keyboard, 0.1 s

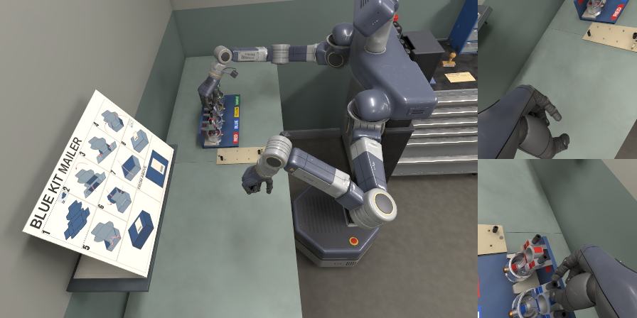R -212 917 1096, -2 100 0, -73 -2 -68, 0, tips 11 37 125, 18 59 125, 7 45 74, -9 41 65, -21 40 59. L 3 833 556, 24 96 -11, 87 -26 -43, 12, tips 15 -27 124, 15 -65 125, 7 -43 74, -10 -40 66, -22 -39 60. Base. Camera 1074, -7 77 64, 100 9 0

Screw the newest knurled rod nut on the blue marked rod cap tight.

R> thumb 0 -3 1 index -1 3 1 L> x1
